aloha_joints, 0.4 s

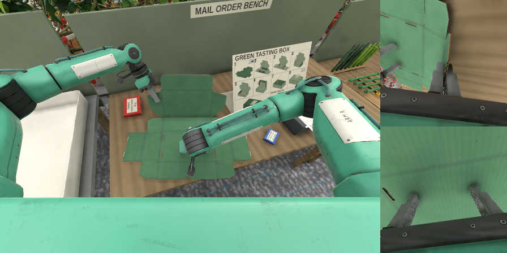R joints 77 19 -112 120 47 -80 110, 429 -16 17, 33 1 -95, -2 100 0, 90. L joints 80 36 -89 80 108 -79 -46, 632 152 130, -22 -37 -90, 97 1 -24, 3. Torso joints 637. Base. Head 0 55. Camera 126 1 637, 57 0 -82, 0 -100 0
[1.403, 0.634, -1.555, 1.405, 1.888, -1.376, -0.808, 0.03, 1.350, 0.327, -1.962, 2.090, 0.818, -1.395, 1.924, 0.81, 0.637, 0.000, 0.000, 0.000, 0.000, 0.960]

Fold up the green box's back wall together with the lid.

[1.405, 0.642, -1.561, 1.425, 1.888, -1.360, -0.805, 0.00, 1.341, 0.325, -1.970, 2.072, 0.808, -1.387, 1.923, 0.82, 0.637, 0.000, 0.000, 0.000, 0.000, 0.960]
